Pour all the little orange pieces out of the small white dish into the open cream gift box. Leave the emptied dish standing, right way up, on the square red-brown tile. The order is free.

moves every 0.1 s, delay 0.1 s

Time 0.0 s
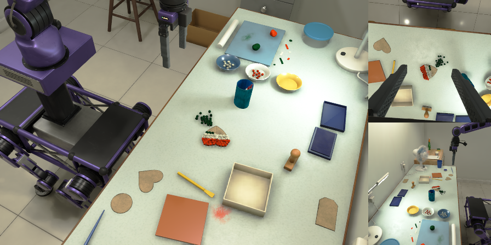C551 R492637418500600500545501589080e414556453

hold
R502501502500499500500
R505504506499497500500
R510508512497495500500
R516512519495492499500
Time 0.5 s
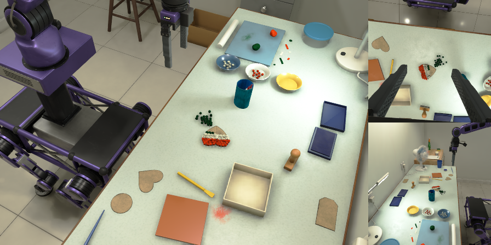C551 R494638420500600498542502591080e414556453

R523516526494489499500
R527520532494487499500
R529523535493486499500
R528523536493487499500
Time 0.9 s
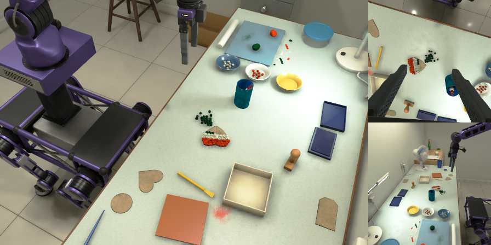C551 R504645432502599490526509596080e419558457

R528523536493487499500
R529523535493487499489
R529522536494487499500
R529523536494487499483
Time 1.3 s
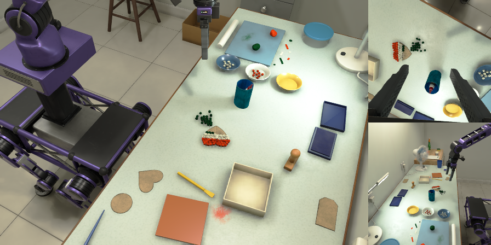C551 R517656448506598480506520598069e428563462

R528523536494488499500
R529524536494487499489
R529524535493486498500
R529525534493487498489
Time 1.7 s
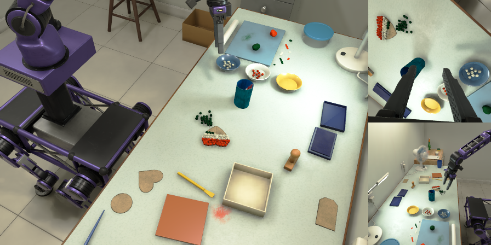C551 R529666464512596473487529595047e439571470

R529525534493486499500
R529526534492485499489
R529526532492484498500
R528526529492484498489
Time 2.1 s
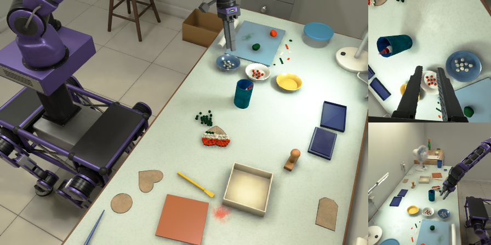C551 R541677479520592465468539586025e449582480

R525525524492484499500
R523524521492484499500
R520521514493486498500
R516519509495489498500
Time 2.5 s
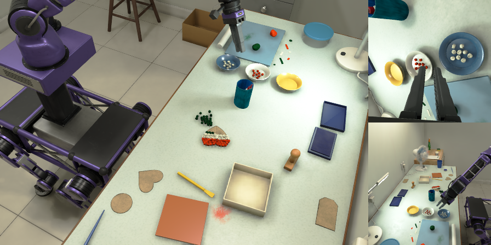C551 R552688489530587461450549571014e456595489

R512515504497492499500
R508513500
R504508499
hold
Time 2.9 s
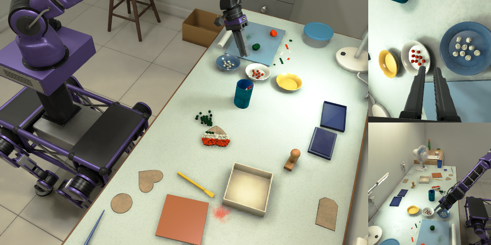C551 R557694491535585460444553564014e459602491

hold
hold
R501501499
R503504498
R505508496
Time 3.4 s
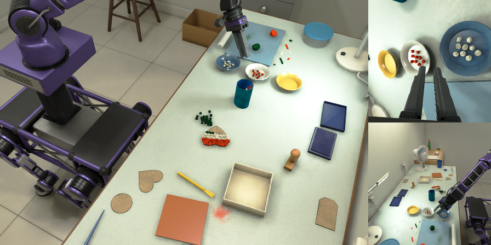C551 R557695491535585460444553564014e459603491

R507513494499501500500
R508516493
R507514494
R505510494
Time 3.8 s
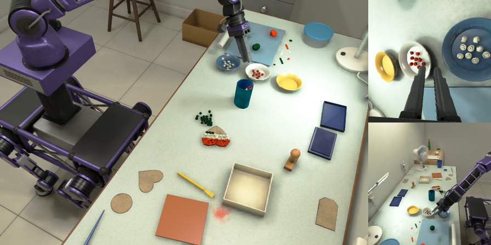C551 R560700488534585459444553564014e462609491

R503509495
R503507496
R502504498
hold
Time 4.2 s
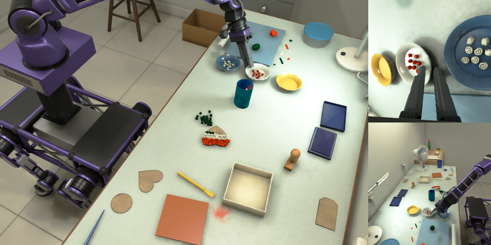C551 R562704486535585459445553564014e463613490

hold
R500500500500500500486
hold
hold
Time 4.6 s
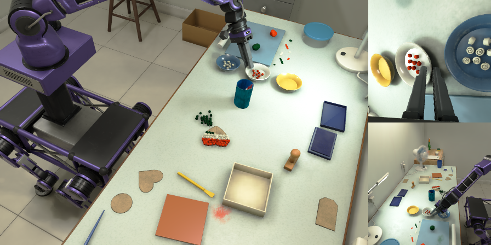C551 R562704486535585459445553564004e463613490

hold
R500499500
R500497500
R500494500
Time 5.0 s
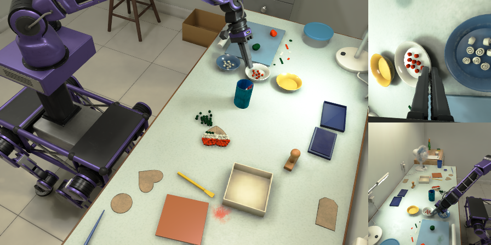C551 R562704486535585459444553564003e463613490

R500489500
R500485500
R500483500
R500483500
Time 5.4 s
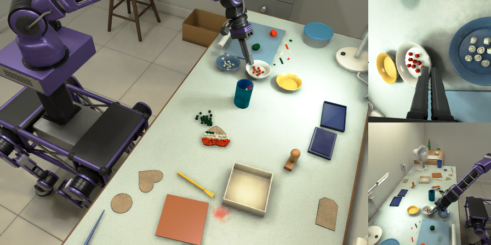C551 R562699486535585459445553564005e462610490

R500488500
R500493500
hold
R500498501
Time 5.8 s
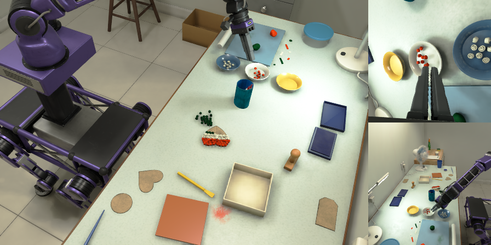C551 R562694486535585459445553564000e461608489

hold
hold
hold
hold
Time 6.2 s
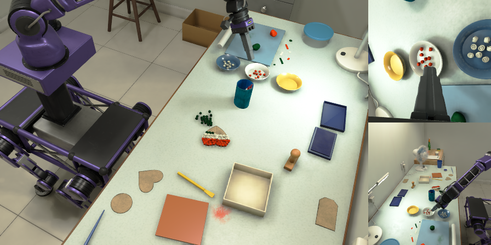C551 R562694486535585459445553564000e461607489

hold
R500500500500500500514
hold
hold
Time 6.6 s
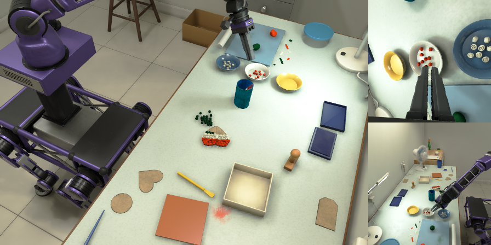C551 R562694486535585459445553564012e461607489

hold
R499501501
R496503504
R494507506
R495513505
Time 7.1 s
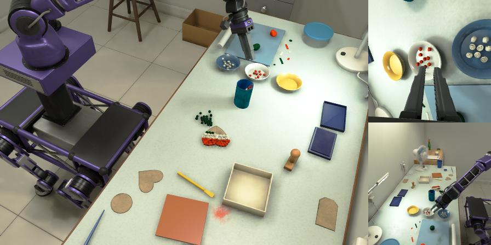C551 R561695487535585459445553564014e461607490

R498518502500499500500
R501517498
R503513496
R504510496
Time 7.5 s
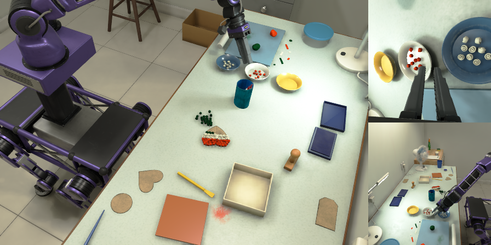C551 R560701488535585460444553563014e462609491

R503507497
hold
R500501499
R500500500501500500486
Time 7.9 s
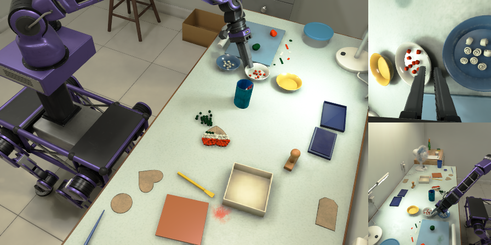C551 R561704487535585460444553563014e463612490

hold
hold
hold
hold
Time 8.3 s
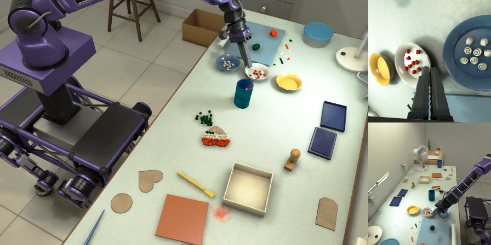C551 R561704487535585461444553564002e463612490

R500497500
R500494500
R500489500
R500485500
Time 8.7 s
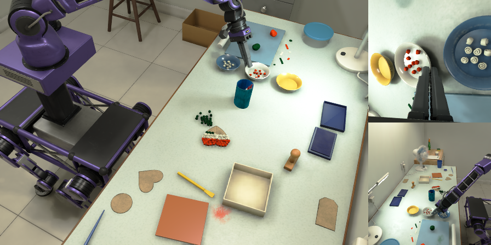C551 R561703487535585461444553564002e462611490

R500482500
R500483500
R500487500
R500492500
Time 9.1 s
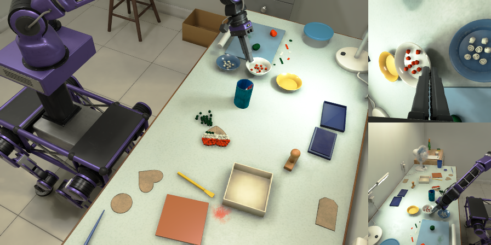C551 R561696487535585461444553564002e461607489

hold
hold
R500499500
R501495497499501500500
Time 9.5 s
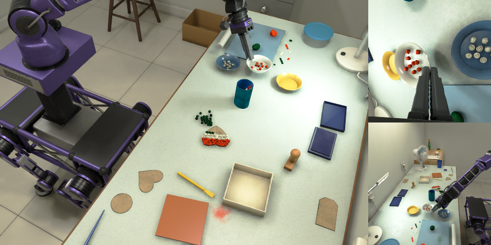C551 R561694487535585461444553564002e461606489

R501489493
R502480487500502500500
R502471480500502500500
R502466471500503500500
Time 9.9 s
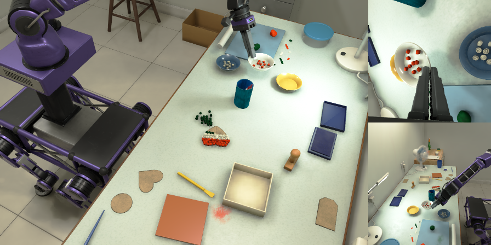C551 R562688482534585459445553565002e460604488

R501465463500504500500
R501467458500504500500
R500471455500504500500
R499477451499505500500
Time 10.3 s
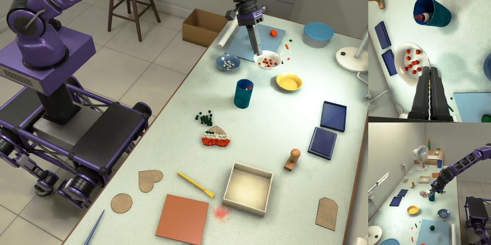C551 R563673466532585458449553568002e459597480

R497482449499505500500
R496487448500504500500
R495491446501504499500
R494497447503504498500
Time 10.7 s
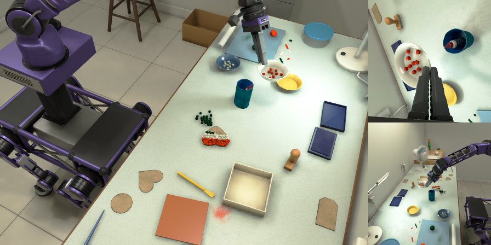C551 R561666443529585456454553571002e457593470

R493499448505504497500
R492502448508504497500
R492505449510504496500
R491508450511504495500
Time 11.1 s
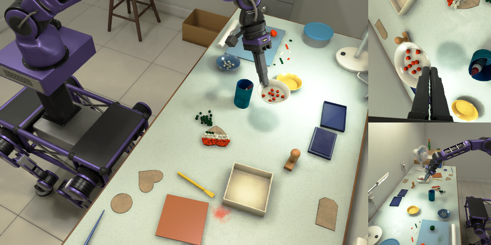C551 R559666420530588462460547579002e455591456

R490509451512504494500
R489512452512504494500
R488514452512504494500
R487517453511504494500
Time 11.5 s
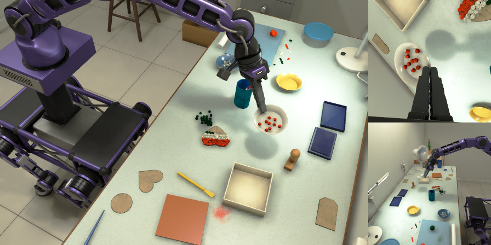C551 R554671399535591477469535589002e450592439

R487519455510504494500
R487521461508504495500
R489519468505504497500
R492513478502503498500
